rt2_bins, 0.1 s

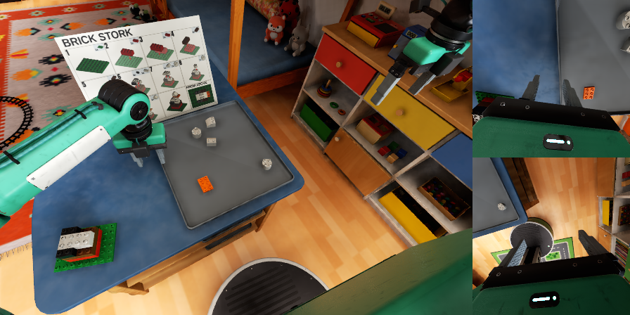R 422 -331 306, 0 0 -100, 0 -100 0, 110. L 578 242 88, 0 0 -100, -16 -99 0, 48. Base. Camera 199 184 607, 49 -27 -83, -37 -92 8

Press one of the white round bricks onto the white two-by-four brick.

0 128 128 128 128 128 128 0 139 114 126 128 128 128 145 128 128 128
